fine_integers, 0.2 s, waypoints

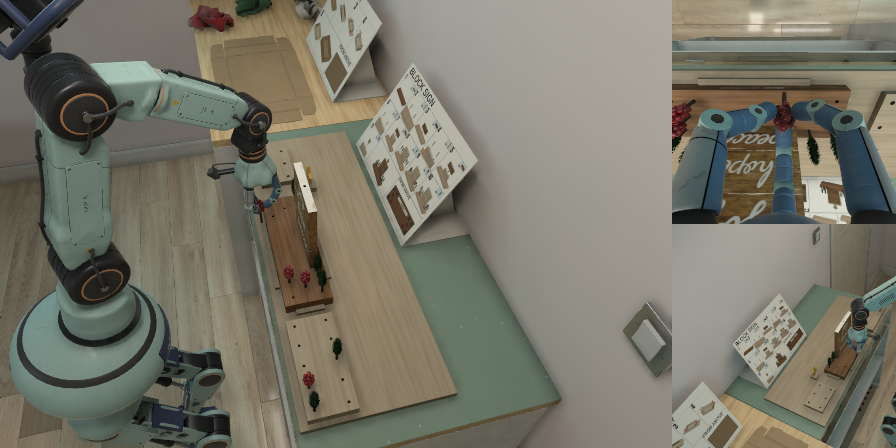R 318 148 147, 0 -2 -100, 50 86 -1, 17, tips 0 -17 145, 14 9 145, -14 7 145. Base. Camera 257 -720 1033, 18 64 -74, 97 -25 2
31785,14834,14681,8166,30275,-222,1662,0,-1684,14538,1427,857,14547,-1357,738,14537,0,0,0

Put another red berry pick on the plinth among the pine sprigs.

34752,19676,14329,8175,30320,-34,184,0,419,13341,-1263,-754,12646,1253,-751,12635,-4,6,0
